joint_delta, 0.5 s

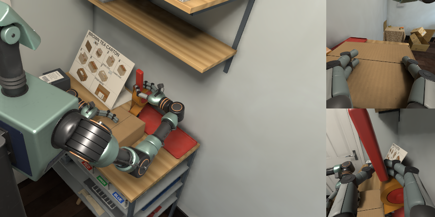R joints 31 11 71 96 -79 16, 634 -101 295, 27 96 -3, 96 -27 -6, 17, tips 0 -17 145, 12 14 146, -12 19 147. L joints 9 -8 81 66 -89 -5, 465 -44 119, 0 -96 -28, -100 3 -8, 100, tips 0 59 146, 12 -58 147, -12 -59 146. Torso joints 832. Base. Camera -374 -582 1178, 71 24 -67, 45 -88 16

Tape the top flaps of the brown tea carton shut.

R570492460489464426484t500530484i500480491m500464480 L498501495491507487485t500494501i500500500m500502500 B500500500
